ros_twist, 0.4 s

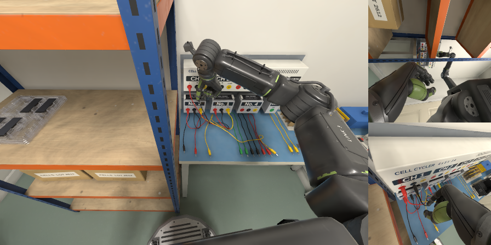R 563 -154 230, 6 32 -94, 47 -84 -26, 3, tips 14 34 124, 16 61 125, 6 43 73, -10 40 66, -21 39 59. L 71 212 47, -6 -74 66, -96 22 15, 10, tips 15 -34 125, 21 -59 126, 4 -59 126, -13 -60 122, -28 -62 109. Base. Head -9 49. Camera 98 -11 610, 65 -10 -75, -15 -99 0

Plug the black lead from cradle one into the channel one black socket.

right_twist: {linear: {x: -0.001, y: 0.051, z: -0.037}, angular: {x: -0.88, y: -0.35, z: 1.19}}
right_gripper: {position: 0.003}
right_thumb: {thumb_x: 0.000, thumb_y: 0.000, thumb_z: 0.000}
right_index: {index_x: 0.000, index_y: 0.000, index_z: 0.000}
right_middle: {middle_x: 0.000, middle_y: 0.000, middle_z: 0.000}
right_ring: {ring_x: 0.000, ring_y: 0.000, ring_z: 0.000}
right_little: {little_x: 0.000, little_y: 0.000, little_z: 0.000}
left_twist: {linear: {x: 0.000, y: 0.001, z: 0.000}, angular: {x: 0.00, y: 0.00, z: 0.00}}
left_gripper: {position: 0.010}
left_thumb: {thumb_x: 0.000, thumb_y: 0.000, thumb_z: 0.000}
left_index: {index_x: 0.000, index_y: 0.000, index_z: 0.000}
left_middle: {middle_x: 0.000, middle_y: 0.000, middle_z: 0.000}
left_ring: {ring_x: 0.000, ring_y: 0.000, ring_z: 0.000}
left_little: {little_x: 0.000, little_y: 0.000, little_z: 0.000}
cmd_vel: {linear: {x: 0.000, y: 0.000}, angular: {z: 0.000}}
head: {pan: 0.00, tilt: 0.00}
